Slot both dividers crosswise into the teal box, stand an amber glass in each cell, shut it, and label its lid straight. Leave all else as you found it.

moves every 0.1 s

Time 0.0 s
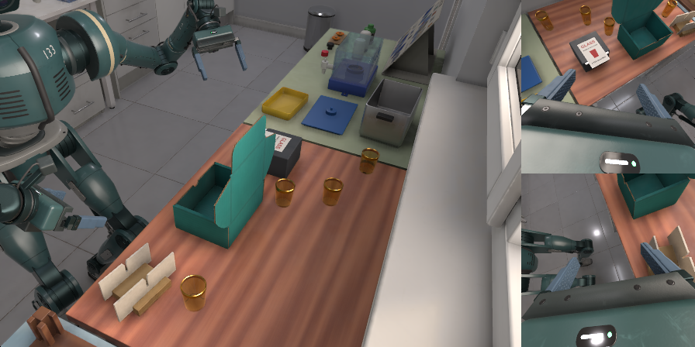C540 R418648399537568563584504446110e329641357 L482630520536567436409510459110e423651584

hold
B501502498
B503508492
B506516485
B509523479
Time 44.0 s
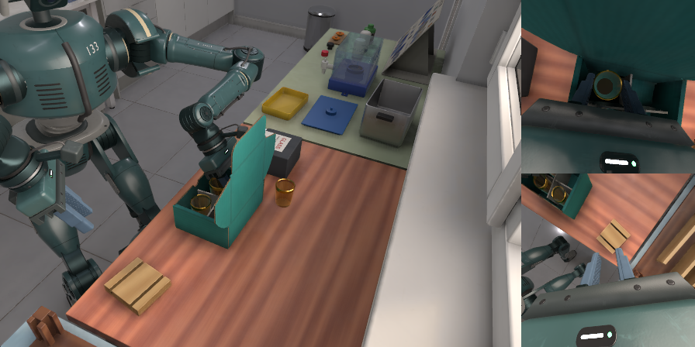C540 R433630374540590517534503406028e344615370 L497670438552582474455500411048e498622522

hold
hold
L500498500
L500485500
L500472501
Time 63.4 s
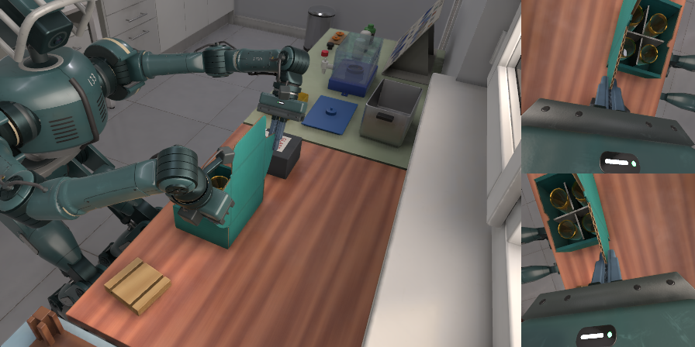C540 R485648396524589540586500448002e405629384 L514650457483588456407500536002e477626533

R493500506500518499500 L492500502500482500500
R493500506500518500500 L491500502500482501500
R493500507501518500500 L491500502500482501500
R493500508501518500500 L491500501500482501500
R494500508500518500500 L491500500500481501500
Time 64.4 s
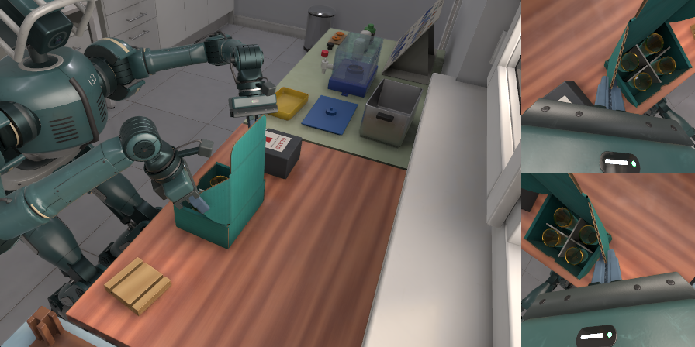C540 R479648403545588516535499406002e391634372 L505650457514588454404501471002e476625551

R498501509500518499500 L491500497500482499500e499495500
R498501510499518498500 L491500496499482499500
R498502510499518497500 L491501496499482499500
R498502510499517497500 L492501496498482498500
R499502510499517497500 L492501495498482498500
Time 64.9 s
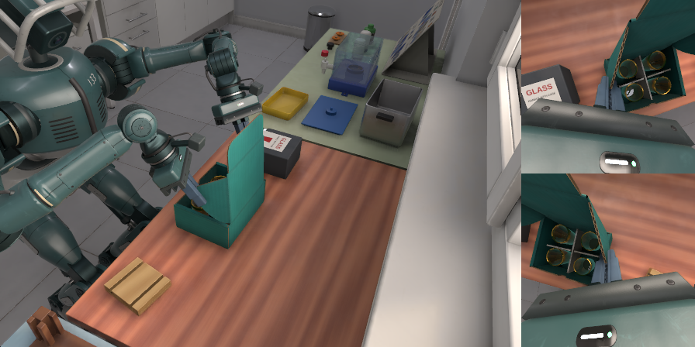C540 R478649409552586497498497400002e391632373 L500651455534585460422502438002e475622551

R499502510500517497500 L492501495498482498500
R500503510500517496500 L492501495497482498500
R500503509499517495500 L493501494497483497500
R501504509499517494500 L493502494496483497500
R501504509499517494500 L492503495495483496500
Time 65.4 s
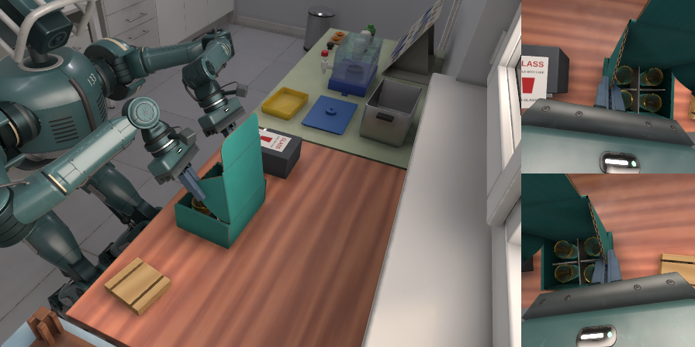C540 R477650414555581478465499406002e396631376 L496652453551580469447501415002e475619544

R500506509498515492500 L492504496495485494500
R498508508497513489500 L492506497494487491500
R496510506494507487500 L493509499493493488500
R494512504492502486500 L494511502493498485500
R494513502491499485500 L495512504493501484500e501506505
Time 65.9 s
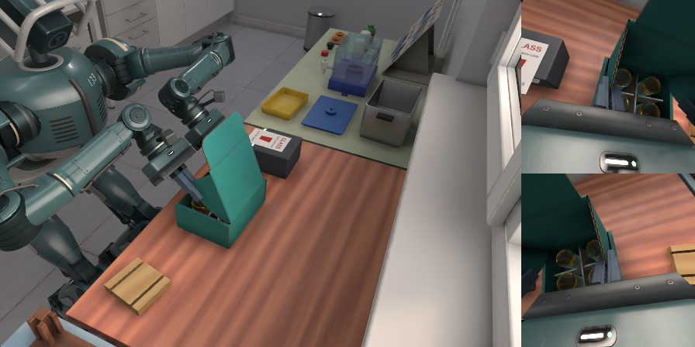C540 R476655417569563463452502413002e397635377 L492657452571563467460498409002e476621542

R494514501491498485500 L496512504494501483500
R495514501490498485500 L497512503494502483500
R495513501491498487500 L498512503495502485500
R497508501495499492500 L499507502497501491500
R499503500498500498500
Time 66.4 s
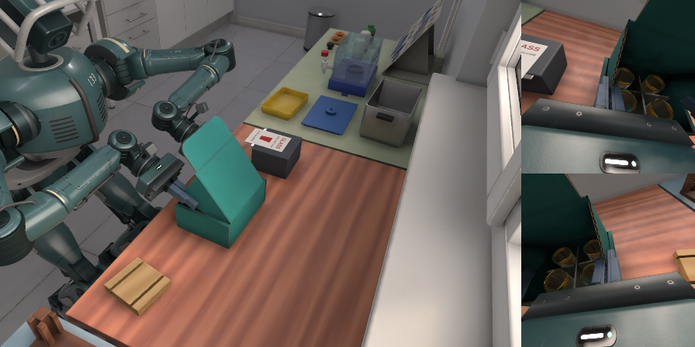C540 R474660417582540459455501411002e393642374 L490662454582540459456499410002e477626543

R499501500 L500500500
hold
R500500500500500500500
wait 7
R500500500500500500512
hold
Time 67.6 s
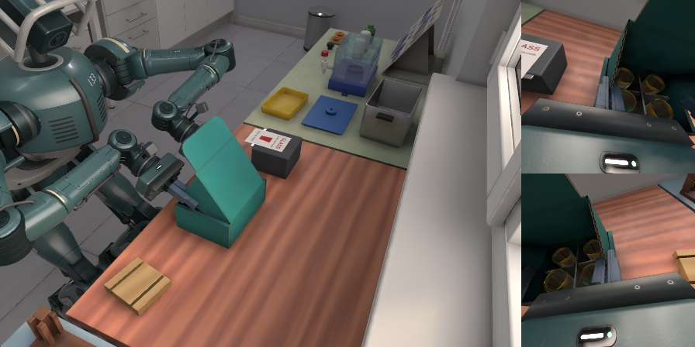C540 R474660417582540459455500411006e393642374 L490662454582541459456498410002e477627543

hold
hold
hold
R493498503
R482495509499499501500e500493500
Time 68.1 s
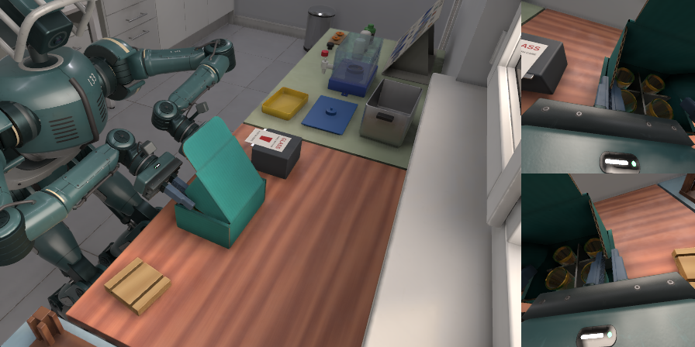C540 R471660419582540459455500411014e393642374 L490662454581541459456498410002e477626543

R480488510498495504500e495478496 Le500501498
R489481506496490507500e488472492
R495476502495487510500e485474493
R497475502495485511500e482476492
R497475502494485511500e483478493
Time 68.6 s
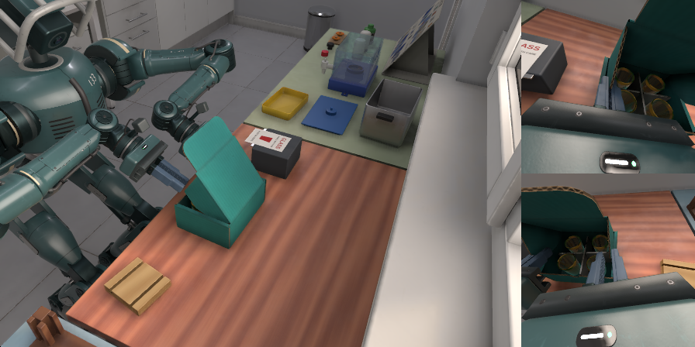C540 R466648421582550473477487404014e387629370 L490662454581541459456498410002e477627543

R497475501494485510500
R497475501495485510500
R497475501495486510500
R496476502494486510500
R496476501494485511500
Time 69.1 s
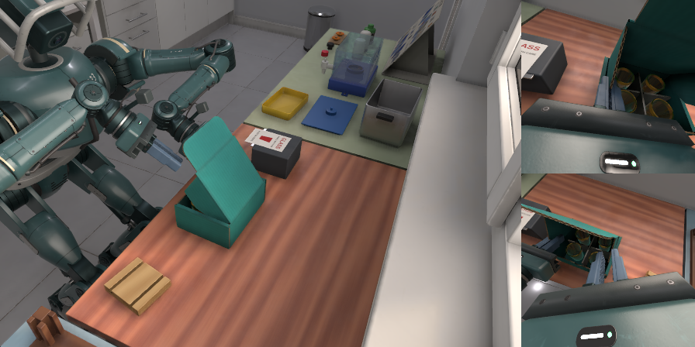C540 R464635422576563489507474404014e381620369 L490662454581541459456498410002e477627543

R497475501494485511500
R499474502495485510500
R503475503495485510500
R506474503494485511500
R512473505494486511500
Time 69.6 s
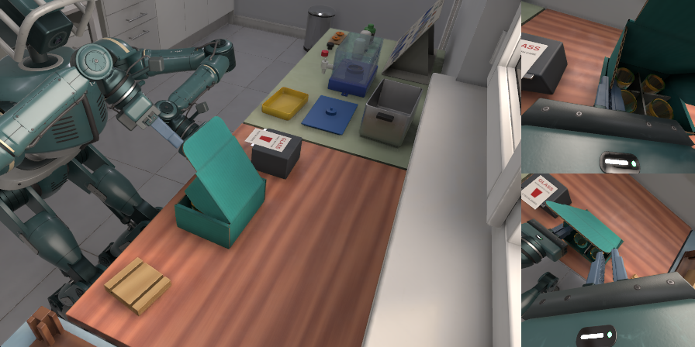C540 R465620424563577501539469413014e383612373 L490662454581541459456499410002e477627543

R519472507494486510540
R523476509494485510540
R525483510494486510540
R525492510494486510540
R524501510494485510538
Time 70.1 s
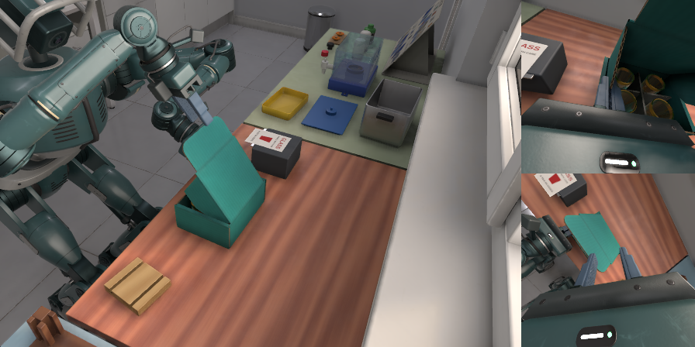C540 R478611429545589507567471432045e398603388 L490662454581541459456499410002e477627543

R523509509494485510500
R521515510495486510500
R519518510495487509500
R516516508495489508500
R512512505497492506500
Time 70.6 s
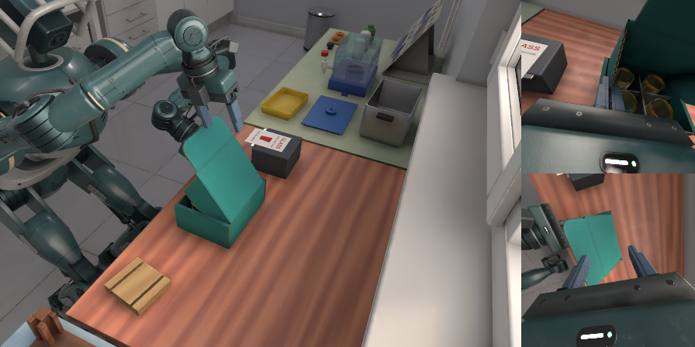C540 R488619435527596507586479453070e410603406 L490662454581541459456498410002e477627543

R507508503498495503500
R504504501499497502500
hold
hold
R500500500
hold
